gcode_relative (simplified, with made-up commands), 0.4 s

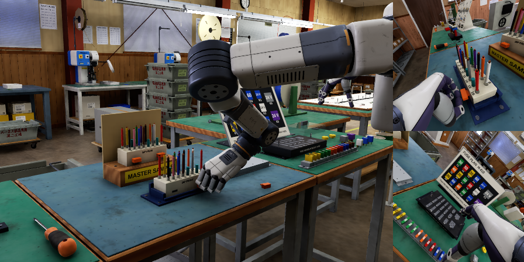R 356 -471 209, 0 0 -100, 100 0 0, 96, tips 15 -12 123, 21 106 124, 4 106 125, -13 107 122, -28 104 102. L 504 191 15, 42 -6 -91, -19 -98 -2, 0, tips 18 -39 107, 20 -52 108, 6 -43 74, -10 -40 66, -21 -39 59. Base. Camera -24 963 372, 58 -79 -20, -80 -59 2

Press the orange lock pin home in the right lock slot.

T2 G91 G1 X13.3 Y-2.5 Z0.9
T2 M100 (thumb) 1.6 -7.8 -5.6
T2 M100 (index) 1.9 9.5 -6.1
T2 M100 (middle) 0.0 0.2 -2.5
T2 M100 (ring) 0.1 -1.0 -2.0
T2 M100 (little) -0.3 -1.0 -2.1
